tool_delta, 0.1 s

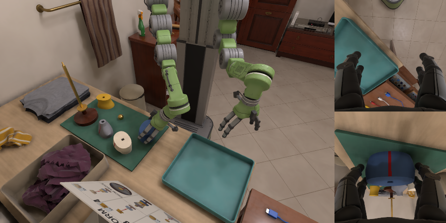R -95 686 587, -54 82 19, -33 0 -94, 116, tips 18 -67 149, 18 65 150, -18 62 150, -18 -63 150. L 299 596 514, 0 100 0, 97 0 25, 126, tips 18 74 147, 18 -74 147, -18 -74 147, -18 74 147. Base. Camera 739, 0 69 72, 100 1 0

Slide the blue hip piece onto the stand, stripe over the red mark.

R503501504500500500510t500492497i500512495m500512496r500488495 L500499500 B500500500
